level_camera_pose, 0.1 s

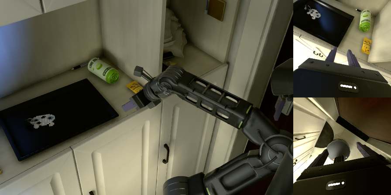R 553 837 826, 0 100 0, 99 0 -11, 110. L -40 779 826, -49 77 41, 65 0 76, 40. Camera 1985, 1 67 74, 100 -2 0
R638709457500600500599500489110 L490695457451577541565500576040

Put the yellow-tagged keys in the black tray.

L503694459453578540565500576040
